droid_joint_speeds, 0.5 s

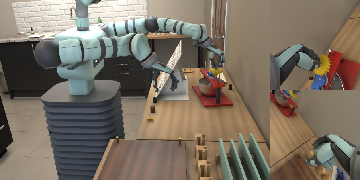R joints 34 104 -23 119 106 -61 43, 451 -369 252, 0 0 -100, 98 20 0, 46, tips 12 10 105, 20 68 106, 5 69 105. L joints 101 28 -94 45 108 -56 42, 705 63 203, 0 0 -100, -97 26 0, 3, tips 13 -31 104, 20 -45 105, 5 -48 105. Torso joints 264. Base. Camera 488 -1271 605, -15 92 -36, 99 14 -7

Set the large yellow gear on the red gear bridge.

[0.00, 0.00, 0.00, 0.00, 0.00, 0.00, 0.00, 0.42, 0.000, 0.000, 0.000, 0.000, 0.000, 0.000, 0.000, 0.000, 0.000, 0.00, 0.01, 0.00, 0.02, -0.01, 0.00, 0.02, 1.00, -0.002, 0.001, 0.003, 0.000, 0.000, 0.000, 0.000, 0.000, 0.000, 0.000, 0.000, 0.000, 0.000]
